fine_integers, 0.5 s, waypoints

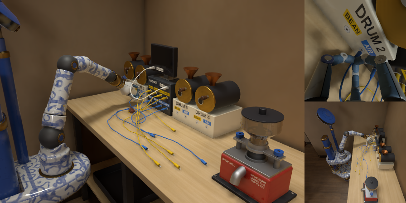R 656 230 48, 75 3 -66, 29 -91 30, 1, tips 0 -10 134, 4 3 131, -9 6 134. Base. Camera -171 -1165 599, 53 78 -34, 83 -56 -1
65626,22951,4840,26634,6012,12221,82,0,-977,13359,399,257,13093,-878,614,13407,0,0,0

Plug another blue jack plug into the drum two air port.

66428,22931,4834,26646,5993,12213,267,0,522,12263,-1001,-548,11787,977,-581,11654,21,1,-6
